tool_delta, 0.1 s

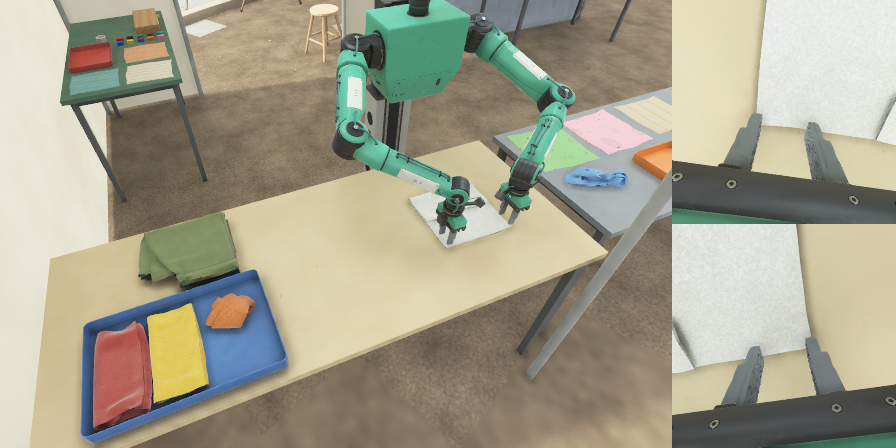R 364 1054 964, 0 100 0, 35 0 -94, 42. L 601 1054 1057, 0 100 1, -35 -1 94, 42. Base. Camera 1870, -1 72 70, 100 2 0

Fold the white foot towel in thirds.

R501501516 L501501516500500500500 B500500500
